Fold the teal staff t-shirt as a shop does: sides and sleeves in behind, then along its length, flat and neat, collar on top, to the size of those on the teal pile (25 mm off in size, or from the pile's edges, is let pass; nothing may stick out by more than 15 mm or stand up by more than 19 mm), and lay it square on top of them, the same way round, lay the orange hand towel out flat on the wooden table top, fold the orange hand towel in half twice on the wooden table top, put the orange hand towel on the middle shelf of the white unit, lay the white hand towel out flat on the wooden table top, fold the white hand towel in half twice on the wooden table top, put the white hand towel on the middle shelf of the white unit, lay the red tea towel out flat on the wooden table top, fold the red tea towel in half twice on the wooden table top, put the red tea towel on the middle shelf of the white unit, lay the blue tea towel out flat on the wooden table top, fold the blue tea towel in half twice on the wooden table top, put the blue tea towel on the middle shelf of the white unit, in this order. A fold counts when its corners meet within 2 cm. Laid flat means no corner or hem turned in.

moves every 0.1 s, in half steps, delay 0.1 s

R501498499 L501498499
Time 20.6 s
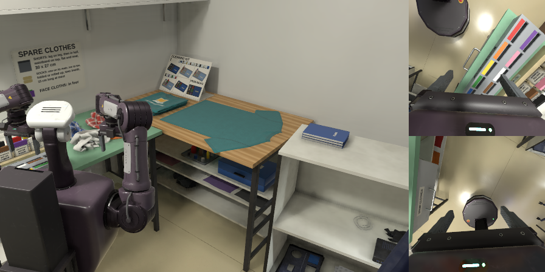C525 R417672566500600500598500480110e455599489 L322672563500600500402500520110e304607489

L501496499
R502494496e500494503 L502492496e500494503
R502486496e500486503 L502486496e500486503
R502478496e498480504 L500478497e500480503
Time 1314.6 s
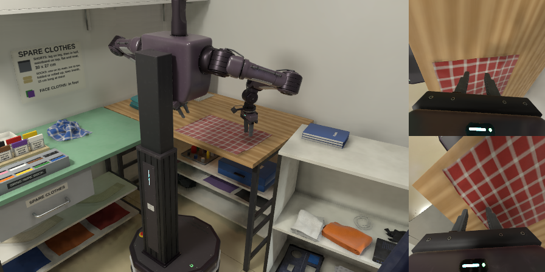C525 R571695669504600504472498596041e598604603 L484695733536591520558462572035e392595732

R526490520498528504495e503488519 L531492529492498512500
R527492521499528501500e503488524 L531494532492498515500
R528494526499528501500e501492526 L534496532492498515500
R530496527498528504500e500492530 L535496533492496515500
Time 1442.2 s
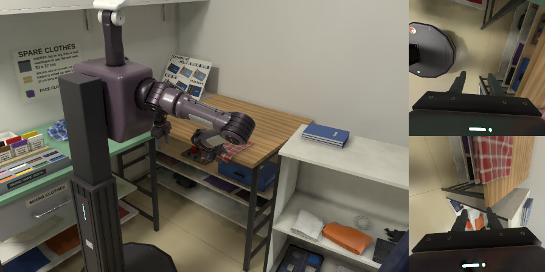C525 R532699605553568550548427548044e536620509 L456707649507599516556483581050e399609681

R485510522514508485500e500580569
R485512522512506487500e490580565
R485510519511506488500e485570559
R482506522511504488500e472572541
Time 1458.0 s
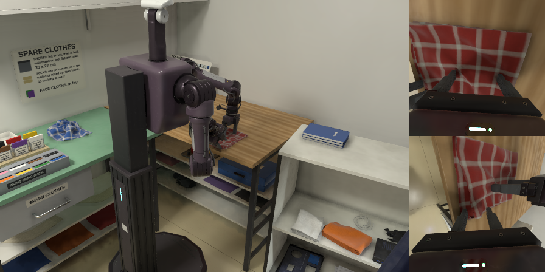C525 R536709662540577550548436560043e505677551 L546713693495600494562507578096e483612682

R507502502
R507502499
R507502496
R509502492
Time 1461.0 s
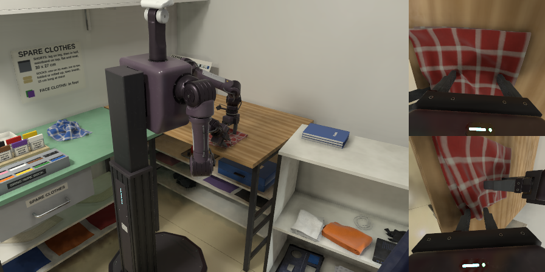C525 R542709665543572554545431557029e505677551 L546713693495600494562507578096e483611682

R495496494497500503500
R493496493497500503512
R492496491497500503500
R492498491497500503500
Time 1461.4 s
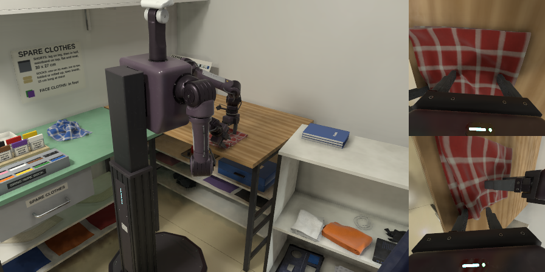C525 R541709664542574552546433558041e506677551 L546713693495600494562507578096e483611682

R492498491497500503500
R494500490497500503500
R495500491497500503500
R496498493499500501503
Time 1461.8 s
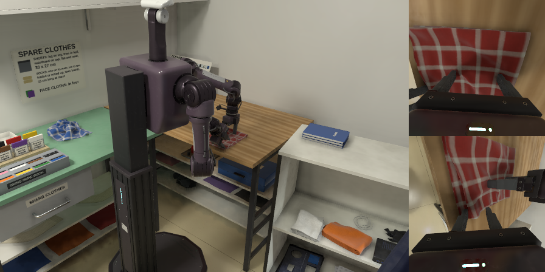C525 R540709662540576551548435560041e506677550 L546713693495600494562507578096e483611682

R497498497
hold
hold
hold
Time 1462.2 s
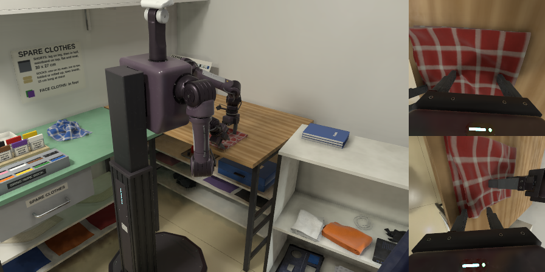C525 R539709662540576551548435560044e506677550 L546713693495600494562507578096e483611682

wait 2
R499496499
R499494499
R497492497
R497490497
R496488496
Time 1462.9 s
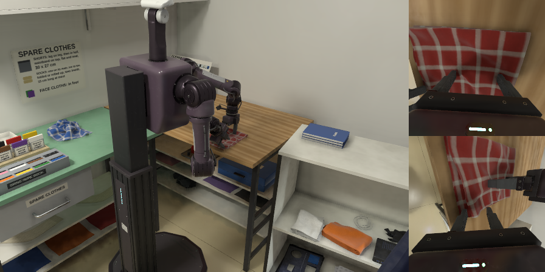C525 R539708662540576551548435560044e507677550 L546713693495600494562507578096e483611682

R492486494501500499500
R488484489503500497500
R487484485503500497500
R487486488
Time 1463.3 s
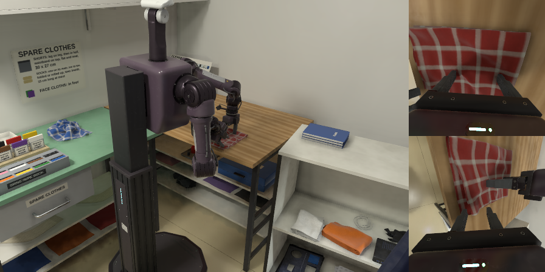C525 R537704659541575552547434559044e508677548 L546713693495600494562507578096e483611682

R489490491501500499500
R493494495
R497498497
R499498499
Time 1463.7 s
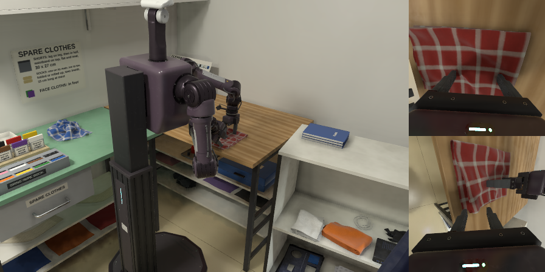C525 R536703659541574552546433558044e509677547 L546713693495600494562507578096e483611682

hold
R499498499500500500497
R499498499499500501500 L496494498
R497500497494500502500 L493486501
R497500497490500506500 L490478504
R496502498488500511492e504502531 L485474508
R497502500487500512500 L480472510499500496500
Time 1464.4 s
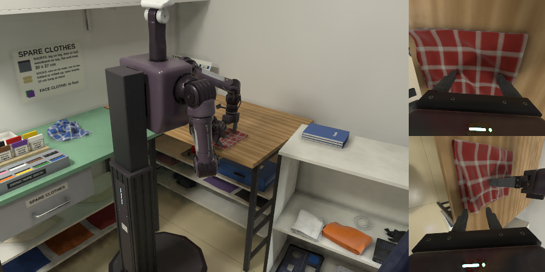C525 R536703658538579548549438562035e510677551 L545710694495600494562507578096e480609685

R497500500485500510497 L474470510498500491500
R499500501484500512500 L467468514496498490500
R501502501482500513497 L458466513495498488500
R501502501482500513500 L455464513495500488500
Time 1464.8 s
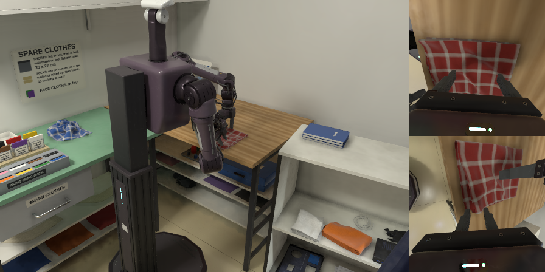C525 R536704659531587539554450568028e519675560 L539703697502600492562505578096e467603697

R501502501482500513497 L452468513495500488500
R501502501484502515500 L455472510495500488500
R501502501484500515497 L461476508495500488500
R500504500484500515500 L473482505496500490500
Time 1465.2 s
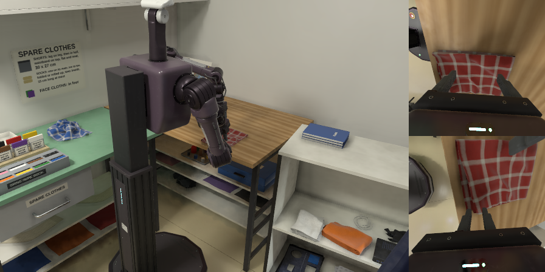C525 R537705660520595525559468574022e525673567 L528696700512599489562501578096e450600706

R501508499485500513500 L483488502496500490500
R501516499485500510500
R500520497487500509500
R500522497490500509500
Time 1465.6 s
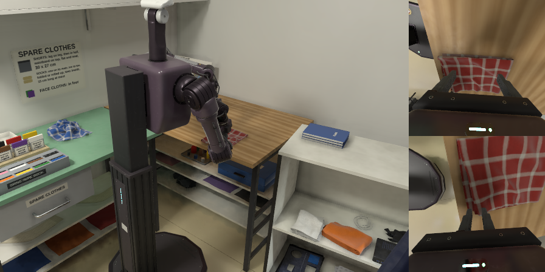C525 R537708660513598515561480577022e524672572 L526695701517598487562500578096e445600708

R499522496491500508500
R497518497494500505500 L497498497
R499512499
R500508497 L499498499
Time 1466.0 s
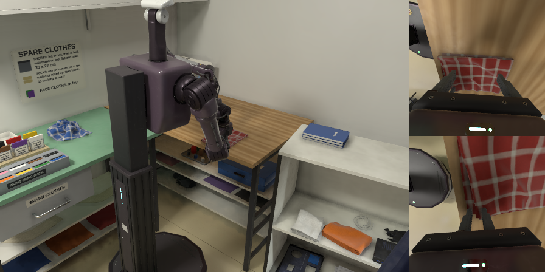C525 R537713660508599509562488578022e521672574 L526695701516598487562500578096e445600708

R500504497
R500502497
R500502497
hold
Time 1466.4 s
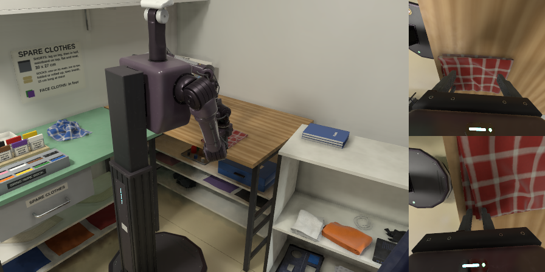C525 R537714660508599509562488578022e520672574 L526695701516598487562500578096e445600708

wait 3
L502498496e507496499
Le507496499
hold
hold
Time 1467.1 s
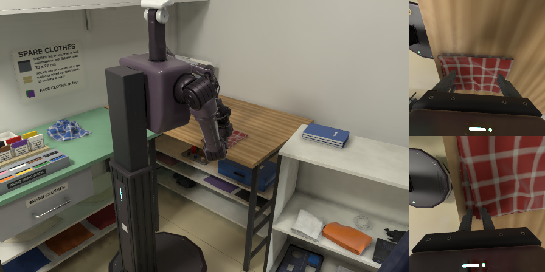C525 R537714660508599509562488578022e520672574 L526695701516598487562500578096e445600708

R499502496500500500494
R498504494500500500490
R496504493
R494504490500500500490 L500498497
R494504490
R496504490500500500495
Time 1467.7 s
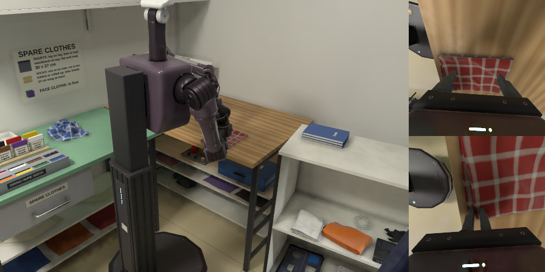C525 R536714659508599510562488578012e520673573 L526695701516598487562500578096e445600708

hold
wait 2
L501498499
R499504496500500500496 L503500497501500501500
R499502496 L507502496503500503500
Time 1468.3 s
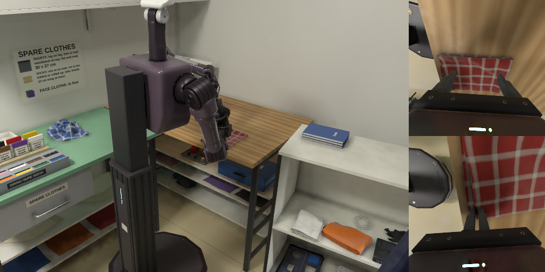C525 R536714659508599510562487578005e520673573 L527695701516598487562500578096e446600708

R500502494497500500504 L510504496503500503500
R500498497 L512506495503500503500
R500496497 L513506494503500503500
R500494497 L515506492504500504500
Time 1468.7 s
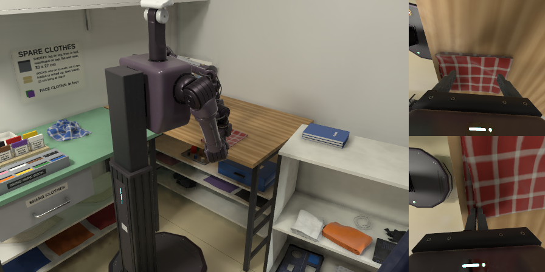C525 R535713659508599509562488578003e522672573 L529696700514598489563500578096e450600706

R502492496500500500507 L516508491
R499488496504500499500 L518510490503500503500
R498484494509502495505 L518510490504500504500
R495480486513504488500 L522514486505500506500
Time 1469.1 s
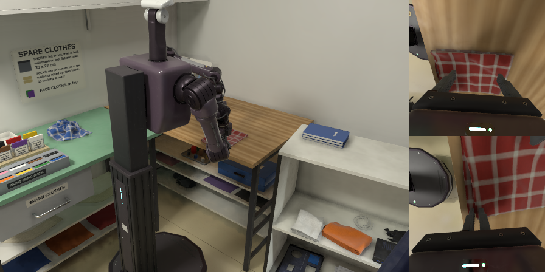C525 R535711658510599512562484577015e523672571 L533699699510599491562500578096e457601703

R492476475519504483505 L528518483505500506500
R487472464522504480500 L534520481505500506500
R484470458522504480505 L535522479508500506500
R483470456522504480500e559478440 L532524479508500506500
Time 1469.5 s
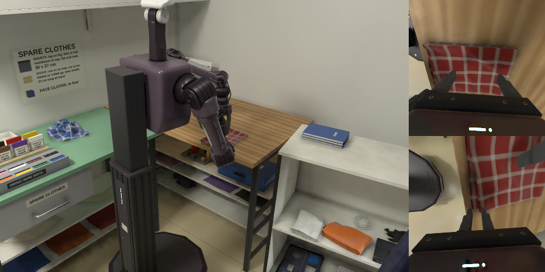C525 R533705651524593527560464571025e532671559 L540703695505600496562500578096e468604697

R481472455522504480505e574462445 L529522482505500506500
R481478461522504483500e585446470 L523518487505500506500
R482484468521502484500e593430503 L513516491505500506500
R482490473516502485500e589422528 L506512495
